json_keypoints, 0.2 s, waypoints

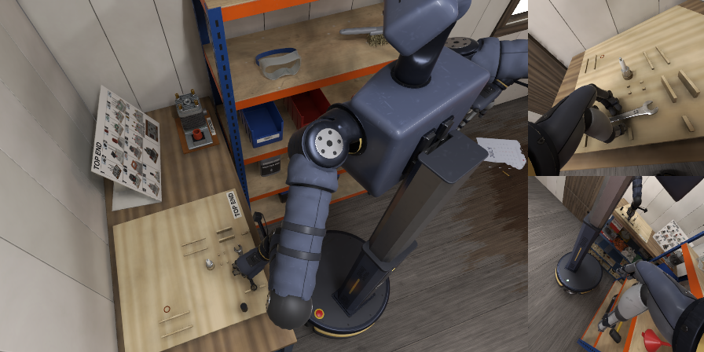R 18 -467 242, 0 0 -100, 13 99 0, 96, tips 15 -12 123, 21 106 124, 4 106 125, -13 107 122, -28 104 102. L 130 422 24, 21 0 -98, -6 -100 -2, 26, tips 15 -26 124, 24 -67 125, 6 -65 124, -10 -40 66, -21 -39 59. Base. Camera -236 559 1135, 47 -30 -83, -58 -81 -4
{"right": {"points": [17.7, -467.9, 362.1, 9.9, -524.9, 241.9, 25.2, -409.9, 242.4], "thumb": [15.0, -12.0, 123.1], "index": [21.1, 105.7, 124.2], "middle": [4.0, 106.2, 125.3], "ring": [-12.5, 106.7, 121.6], "little": [-28.1, 104.4, 102.2]}, "left": {"points": [105.4, 421.9, 141.6, 129.0, 399.6, 23.8, 131.7, 445.1, 24.6], "thumb": [15.1, -25.6, 124.4], "index": [23.9, -67.4, 125.2], "middle": [5.9, -64.9, 124.1], "ring": [-9.7, -40.3, 65.7], "little": [-21.3, -39.4, 59.3]}, "base": [0.0, 0.0, 0.000]}

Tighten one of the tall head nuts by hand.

{"right": {"points": [17.8, -466.9, 362.4, 10.0, -523.9, 242.3, 25.3, -409.0, 242.6], "thumb": [14.9, -11.9, 123.1], "index": [21.1, 105.6, 124.3], "middle": [3.9, 106.2, 125.3], "ring": [-12.6, 106.7, 121.6]}, "left": {"points": [105.2, 423.0, 142.5, 128.5, 397.7, 24.8, 131.5, 449.0, 25.5], "thumb": [14.9, -22.7, 124.8], "index": [24.0, -67.8, 125.3], "middle": [6.5, -72.6, 127.1], "ring": [-9.7, -40.3, 65.8], "little": [-21.3, -39.2, 59.5]}}
